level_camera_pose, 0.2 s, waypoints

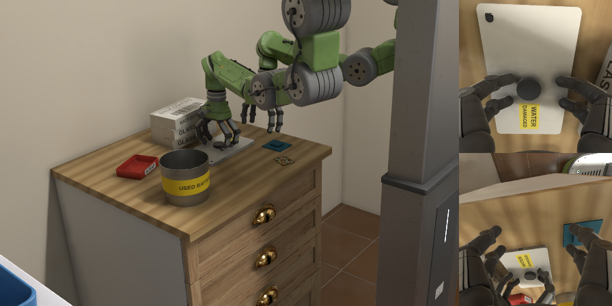R 62 689 1728, -16 98 -13, 65 0 -76, 103, tips 18 -60 147, 18 59 147, -18 59 147, -18 -59 147. L -81 720 1643, -6 100 -6, -77 -1 64, 56, tips 19 35 132, 18 -37 136, -18 -42 133, -18 44 131. Base. Camera 1628, -2 41 91, 100 6 0
R516672682484598487565500424103t500500500i500500500m500500500r500500500 L480680661494600494423499564056t500500500i500500500m500500500r500500500 B500500500

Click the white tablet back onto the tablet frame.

R515672682484598487565500424104 L480682660494600494423499563072t500498500i500481506m500489503r500489501
